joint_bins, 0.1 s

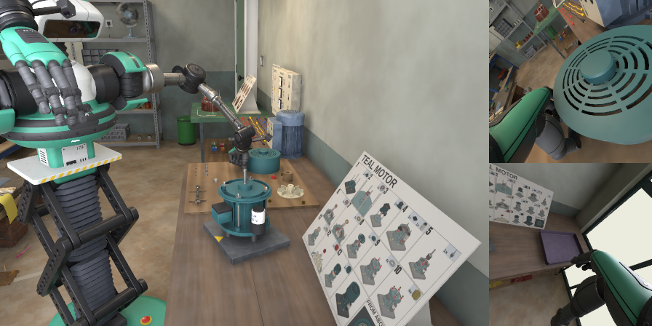R joints 109 60 -70 113 -99 95 -129, 461 -212 424, 0 0 -100, 100 0 0, 96, tips 15 -12 123, 21 106 124, 4 106 125, -13 107 122, -28 104 102. L joints 87 92 -118 97 66 -88 154, 242 590 8, 0 0 -100, 77 -63 0, 10, tips 18 -29 107, 18 -65 107, 7 -43 74, -10 -40 66, -22 -39 60. Torso joints 304. Base. Camera 1041 -469 539, -56 75 -35, 80 60 0

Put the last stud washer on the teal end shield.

128 128 128 128 128 128 128 255 128 128 128 128 128 128 128 128 128 128 128 128 128 128 128 128 128 128 128 128 128 128 26 128 127 128 128 129 128 128 128 128 128 128 128 128 128 128 128 128 128 128
